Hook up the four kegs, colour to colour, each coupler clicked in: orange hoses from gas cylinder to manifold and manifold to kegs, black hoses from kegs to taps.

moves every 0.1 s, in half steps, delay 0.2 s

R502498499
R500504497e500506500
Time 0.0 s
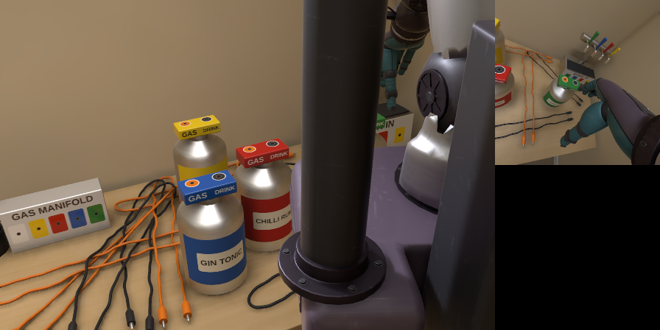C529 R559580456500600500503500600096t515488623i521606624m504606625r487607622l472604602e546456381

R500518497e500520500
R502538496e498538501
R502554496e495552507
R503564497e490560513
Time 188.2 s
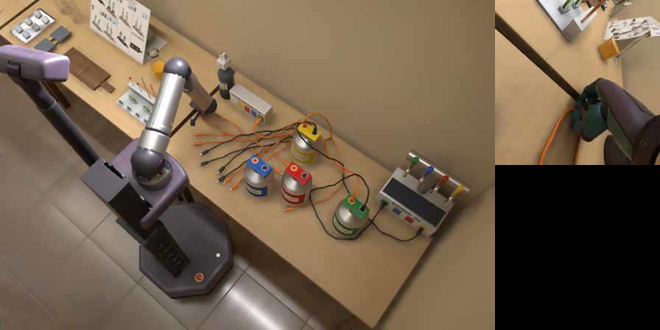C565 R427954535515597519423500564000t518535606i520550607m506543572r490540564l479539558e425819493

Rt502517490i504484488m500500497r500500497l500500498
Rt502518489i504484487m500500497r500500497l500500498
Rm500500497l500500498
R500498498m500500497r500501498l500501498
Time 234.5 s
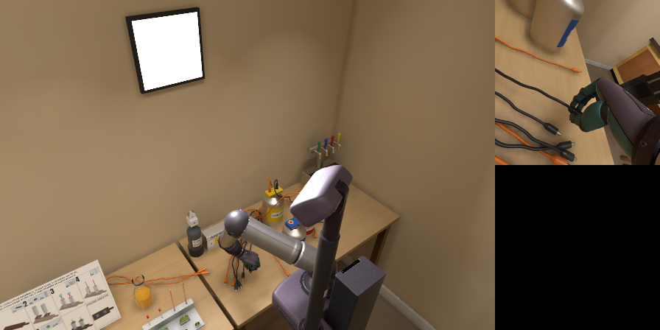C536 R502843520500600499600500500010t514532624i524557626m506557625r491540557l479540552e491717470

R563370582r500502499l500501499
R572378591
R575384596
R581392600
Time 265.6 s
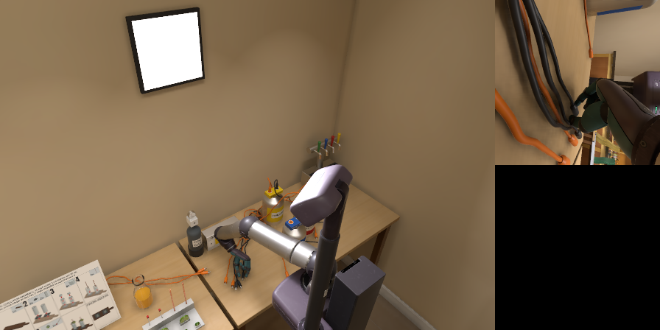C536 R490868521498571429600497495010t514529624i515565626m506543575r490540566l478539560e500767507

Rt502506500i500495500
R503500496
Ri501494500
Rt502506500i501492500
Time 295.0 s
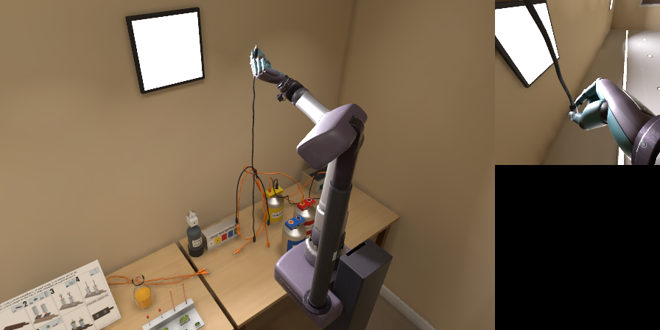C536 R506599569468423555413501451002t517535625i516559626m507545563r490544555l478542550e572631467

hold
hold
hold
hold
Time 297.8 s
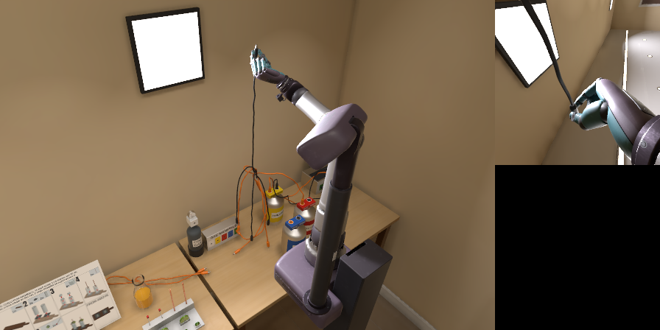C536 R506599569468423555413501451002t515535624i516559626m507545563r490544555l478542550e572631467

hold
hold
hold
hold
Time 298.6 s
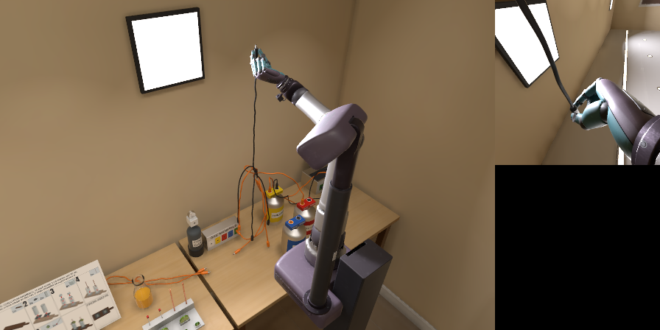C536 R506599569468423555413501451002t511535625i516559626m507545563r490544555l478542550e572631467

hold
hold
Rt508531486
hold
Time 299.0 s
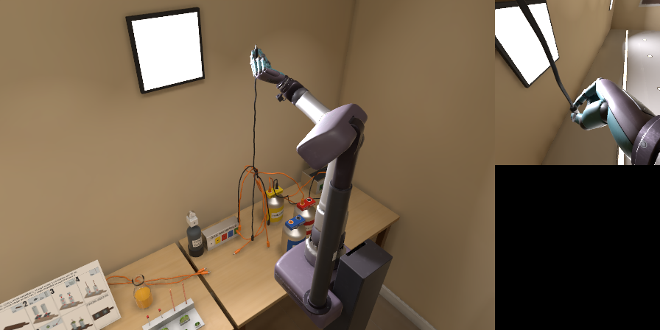C536 R506599569468423555413501451002t512535624i516559626m507545563r490544555l478542550e572631467

hold
hold
hold
hold
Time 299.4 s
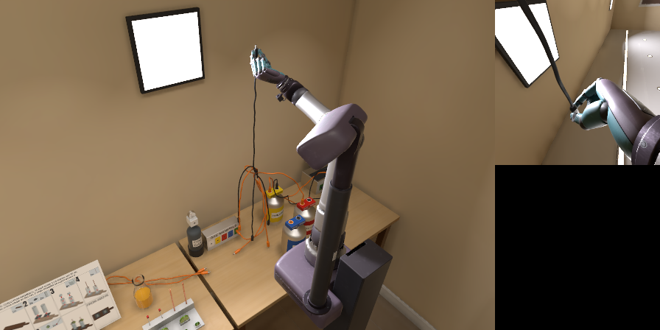C536 R506599569468423555413501451002t513535625i516559626m507545563r490544555l478542550e572631467

hold
hold
hold
hold
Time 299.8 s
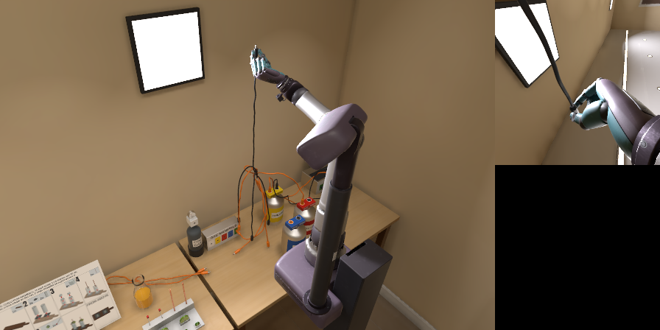C536 R506599569468423555413501451002t513535625i516559626m507545563r490544555l478542550e572631467

hold
hold
hold
hold
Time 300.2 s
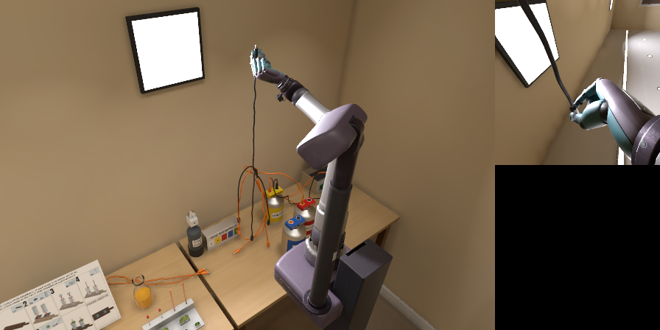C536 R506599569468423555413501451002t514535625i516559626m507545563r490544555l478542550e572631467

hold
hold
hold
hold
hold
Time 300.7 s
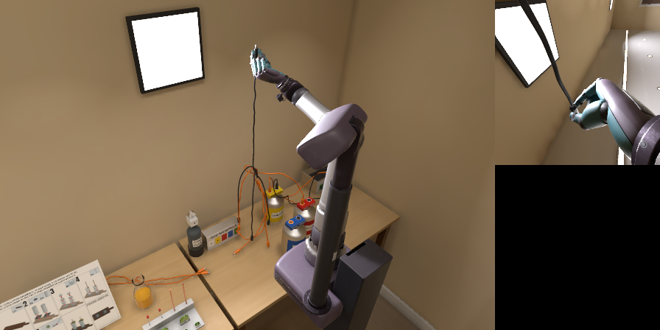C536 R506599569468423555413501451002t514535625i516559626m507545563r490544555l478542550e572631467

hold
hold
hold
hold
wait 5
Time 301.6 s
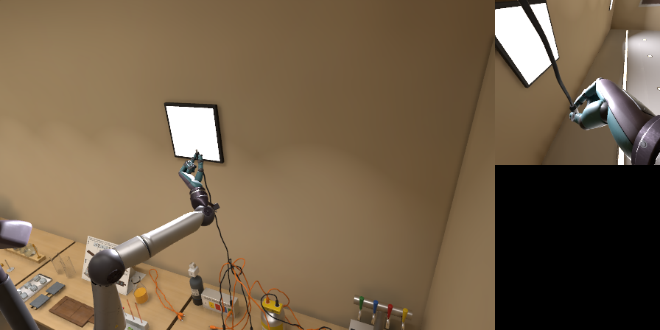C527 R440622523531423556413501549002t514535625i516559626m507545563r490544555l478542550e386654414

hold
hold
hold
hold
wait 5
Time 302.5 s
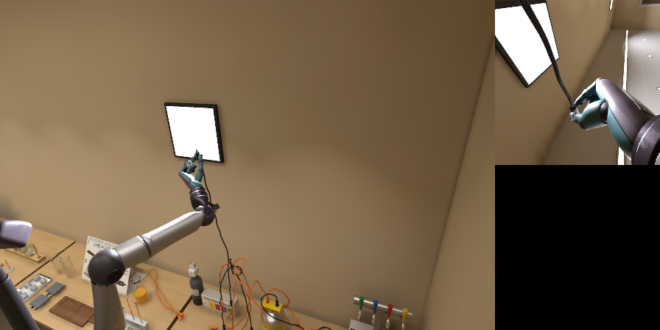C527 R440622523531423556413501549002t515535625i516559626m507545563r490544555l478542550e386654414

hold
hold
hold
hold
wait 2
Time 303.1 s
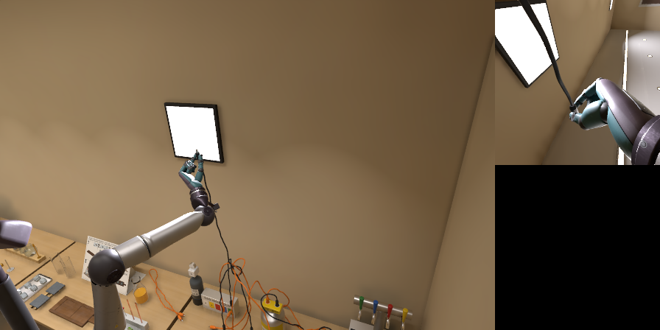C527 R440622523531423556413501549002t515535625i516559626m507545563r490544555l478542550e386654414

hold
hold
hold
hold
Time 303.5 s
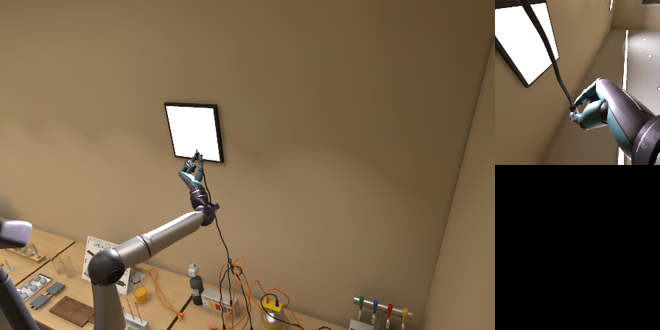C527 R440622523531423556413501549002t515535625i516559626m507545563r490544555l478542550e386654414

hold
hold
hold
hold
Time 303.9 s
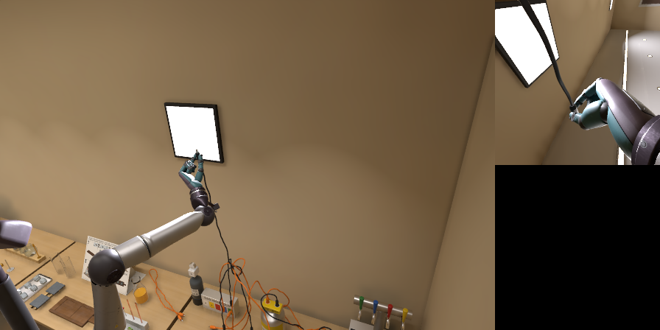C527 R440622523531423556413501549002t515535625i516559626m507545563r490544555l478542550e386654414

hold
hold
hold
hold
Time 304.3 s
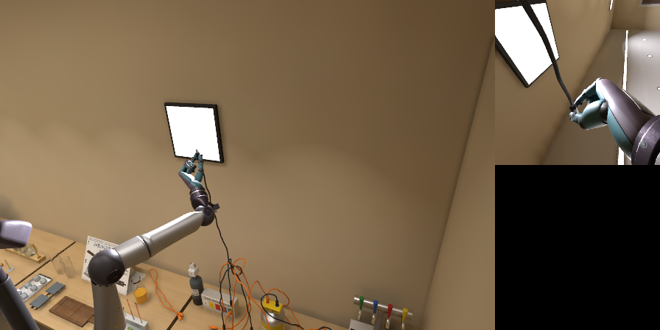C527 R440622523531423556413501549002t515535625i516559626m507545563r490544555l478542550e386654414

hold
hold
hold
hold
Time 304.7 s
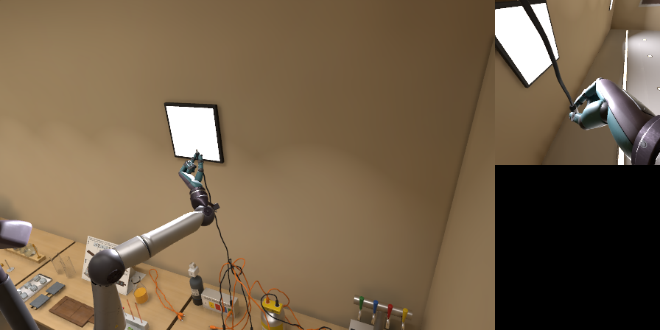C527 R440622523531423556413501549002t515535625i516559626m507545563r490544555l478542550e386654414

hold
hold
hold
hold
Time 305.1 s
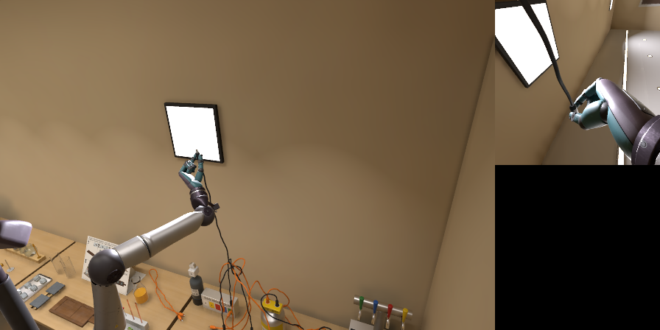C527 R440622523531423556413501549002t515535625i516559626m507545563r490544555l478542550e386654414

hold
hold
Rt503532486i506469485
hold
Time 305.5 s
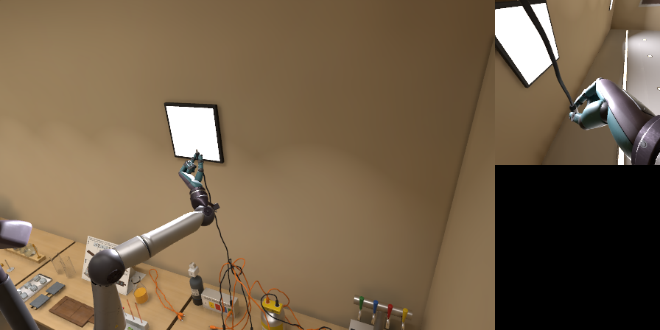C527 R440622523531423556413501549002t515535625i516559626m507545563r490544555l478542550e386654414

hold
hold
hold
hold
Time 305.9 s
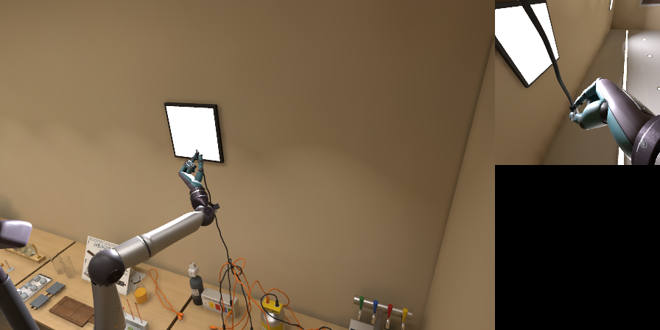C527 R440622523531423556413501549002t515535625i516559626m507545563r490544555l478542550e386654414

hold
hold
hold
hold
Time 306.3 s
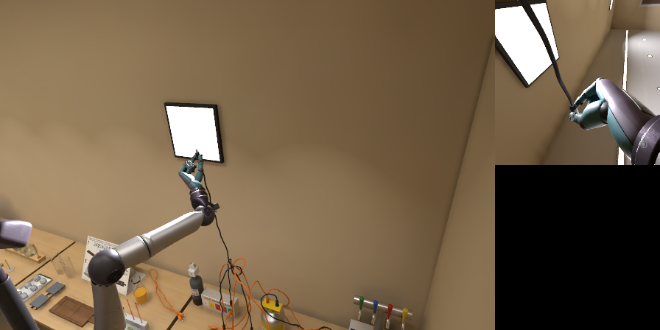C527 R440622523531423556413501549002t514535625i516559626m507545563r490544555l478542550e386654414

hold
hold
hold
hold
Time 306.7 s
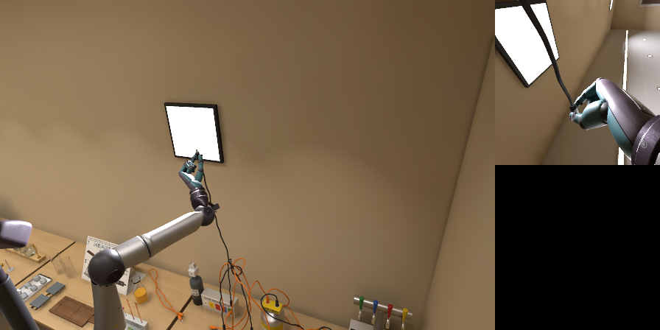C527 R440622523531423556413501549002t514535625i516559626m507545563r490544555l478542550e386654414

hold
hold
hold
hold
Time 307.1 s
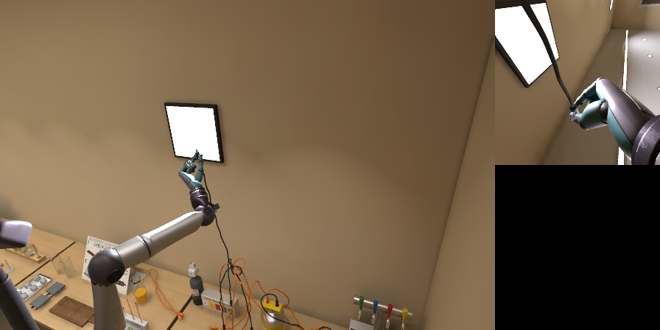C527 R440622523531423556413501549002t514535625i516559626m507545563r490544555l478542550e386654414

hold
hold
hold
hold
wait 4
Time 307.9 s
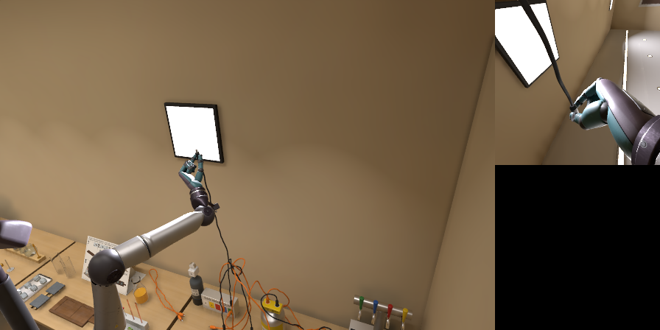C527 R440622523531423556413501549002t514535625i516559626m507545563r490544555l478542550e386654414

hold
hold
hold
hold
hold
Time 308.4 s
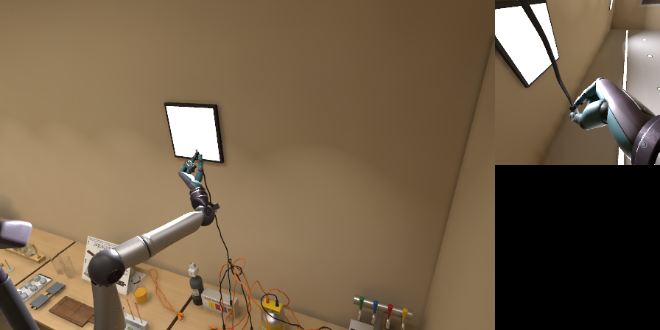C527 R440622523531423556413501549002t514535625i516559626m507545563r490544555l478542550e386654414

hold
hold
hold
hold
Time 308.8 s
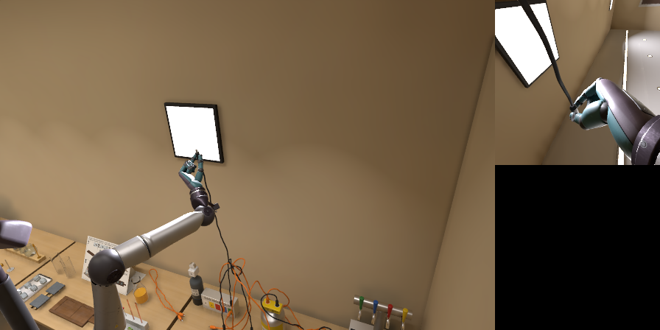C527 R440622523531423556413501549002t514535625i516559626m507545563r490544555l478542550e386654414

hold
hold
hold
hold
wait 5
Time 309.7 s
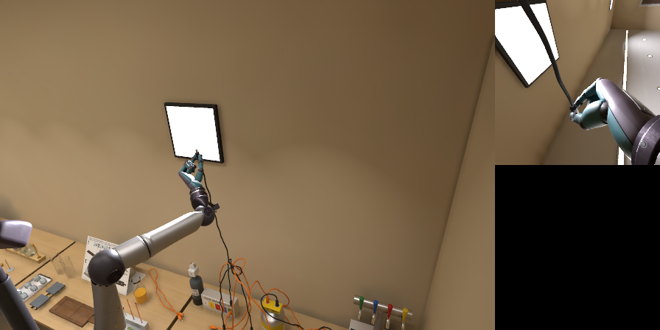C527 R440622523531423556413501549002t514535625i516559626m507545563r490544555l478542550e386654414

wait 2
R498494496
R498490496
R498486496
R498482494
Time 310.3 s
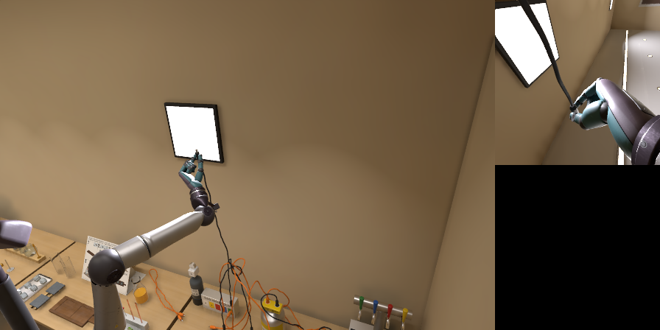C527 R440622523531423556413501549002t514535625i516559626m507545563r490544555l478542550e386654414

R496482494
R496482494500502500500
R498482494
R498482494
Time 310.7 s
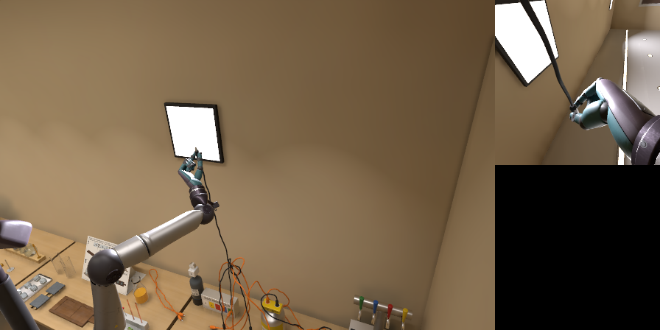C527 R439620523531423556413501549002t514535625i516559626m507545563r490544555l478542550e386654414

R498482494
R498482496
R498482496
R498482496500502500500
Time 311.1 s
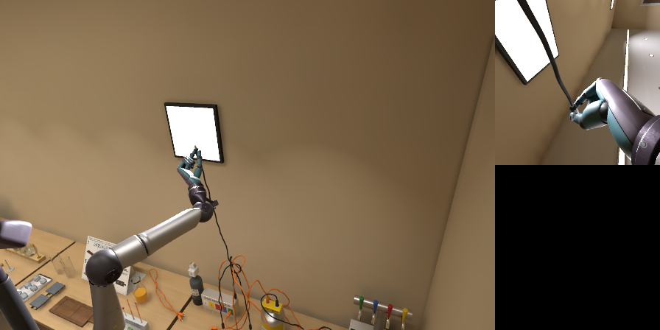C527 R439617522531423556413501550002t514535625i516559626m507545563r490544555l478542550e385654414

R498482494
R496482494
R496482494502502500500
R498482494
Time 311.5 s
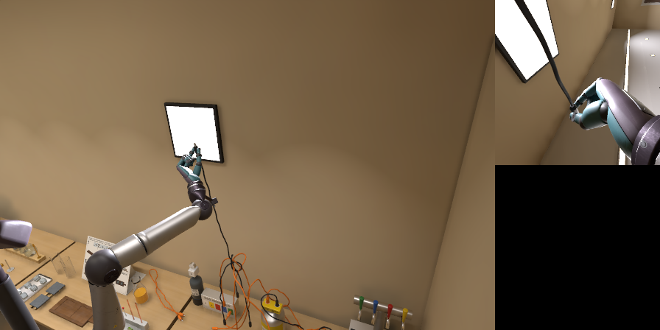C527 R439615522532423556414501551002t514535625i516559626m507545563r490544555l478542550e384654414

R498482494
R498482494
R496482494
R496482494500502500500
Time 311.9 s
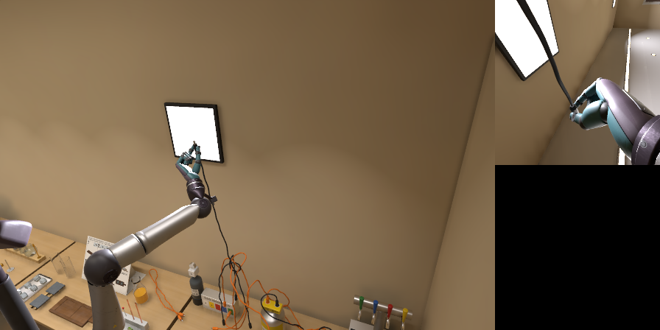C527 R439612522532423555414501551002t514535625i516559626m507545563r490544555l478542550e384654414

R498482494
R498482496
R498482496
R498482494
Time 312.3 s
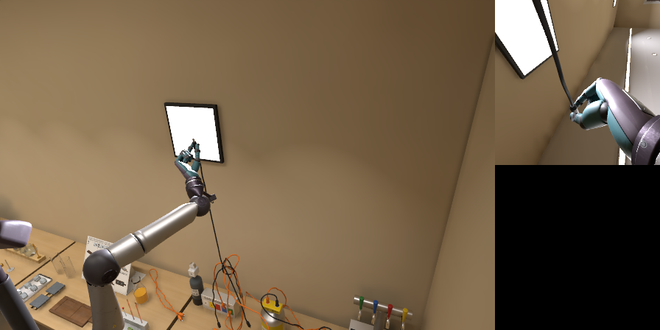C527 R439610521533423555415501552002t514535625i516559626m507545563r490544555l478542550e383654413

R498482494500502500500
R498482494
R498482494
R496482494
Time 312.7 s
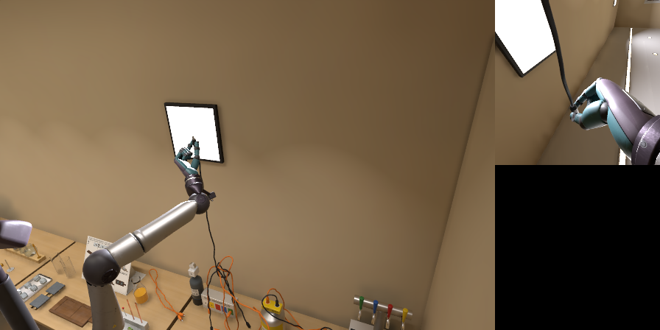C527 R439608521533423555415501552002t514535625i516559626m507545563r490544555l478542550e383654413

R496482494
R498482494502502500500
R498484494
R498482494
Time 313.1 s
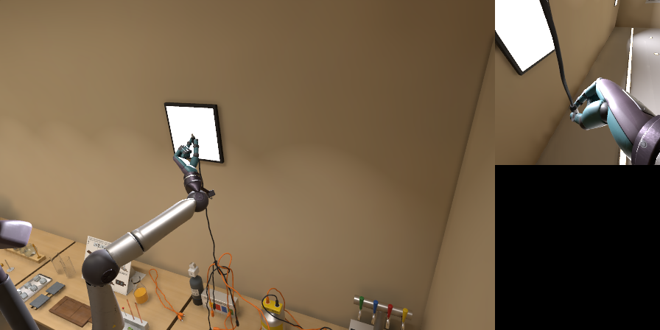C527 R439605521533423555415501553002t514535625i516559626m507545563r490544555l478542550e382654413

R498482494
R498482494500502498500
R498482494
R498482494
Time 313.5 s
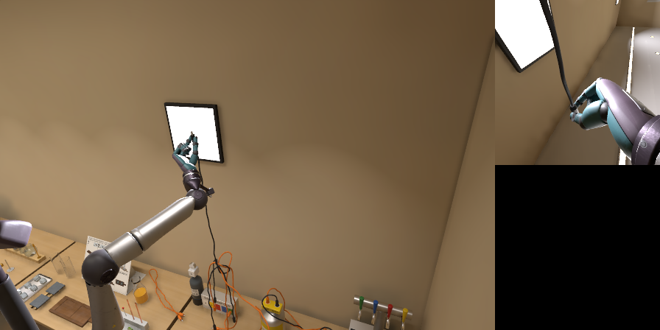C527 R438602521534423554416500554002t514535625i516559626m507545563r490544555l478542550e382654413

R496482494
R496482494
R498484494
R498482494500502500500t505532485i506470485
